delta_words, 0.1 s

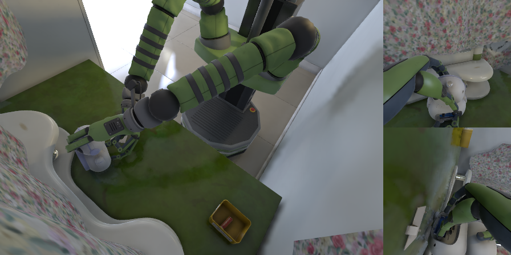R -214 604 301, -65 41 -64, 70 1 -71, 28, tips 15 9 146, 17 70 144, 6 34 81. L -233 506 295, -56 80 21, 66 29 69, 74, tips 15 -7 147, 25 -93 143, 7 -98 143. Camera 644, 9 82 56, 99 -11 0

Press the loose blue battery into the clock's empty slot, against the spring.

R right 4 down 2 near 6 ccw 1 tipright 1 close 24t501515501i504481497m500500500 L down 26 away 10 tipaway 2 cw 1 tipright 2 close 15t502462500i496539494m499525497
